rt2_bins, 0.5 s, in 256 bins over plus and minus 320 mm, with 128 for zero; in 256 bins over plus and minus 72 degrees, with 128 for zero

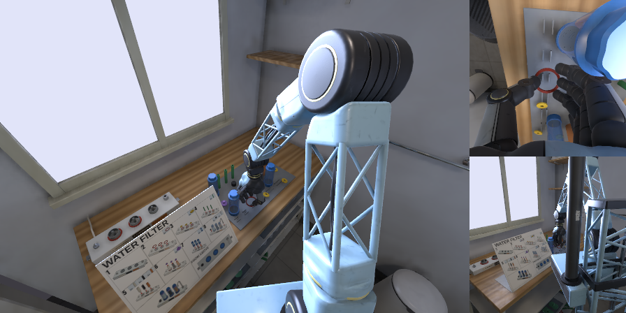R 562 59 899, 1 1 -100, 78 63 2, 31, tips 0 -26 175, 30 22 177, 0 28 179, -30 22 177. Base. Camera 25 195 1637, 76 -8 -64, -10 -99 0

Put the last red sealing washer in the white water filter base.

0 128 128 141 128 128 128 228 128 128 128 128 128 128 128 128 128 128 128 128 128 128 128
